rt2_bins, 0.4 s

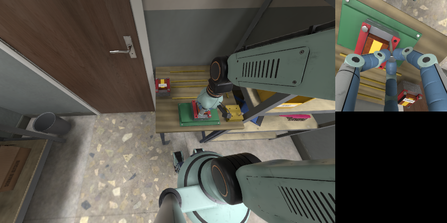R 241 6 1014, -1 -1 -100, 16 99 -1, 6, tips 0 -10 146, 10 6 146, -10 6 146. Base. Camera 34 202 1492, 42 -6 -91, -13 -99 0

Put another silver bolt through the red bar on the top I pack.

0 130 136 125 128 128 135 235 128 128 128 128 128 128 128 128 128 128 128 128
